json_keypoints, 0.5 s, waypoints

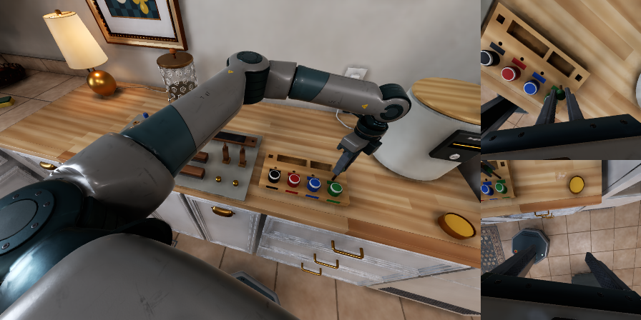R 370 -426 1226, 0 0 -100, 0 -100 0, 128. L 615 -81 1012, 0 0 -100, 86 -50 0, 22. Base. Head 30 50. Camera 122 35 1503, 56 32 -77, 50 -87 0
{"right": {"points": [370.1, -426.1, 1346.0, 369.8, -351.9, 1226.1, 369.8, -499.9, 1225.8]}, "left": {"points": [615.5, -80.9, 1132.3, 633.6, -91.5, 1012.3, 597.3, -70.3, 1012.3]}, "base": [0.0, 0.0, 0.000], "head": [0.523, 0.870]}

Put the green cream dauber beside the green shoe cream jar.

{"right": {"points": [370.0, -426.0, 1345.9, 369.8, -351.9, 1226.0, 369.8, -499.9, 1225.9]}, "left": {"points": [614.7, -80.3, 1122.6, 629.0, -88.9, 1002.6, 601.0, -72.5, 1002.5]}, "base": [-0.1, -0.4, -0.001]}
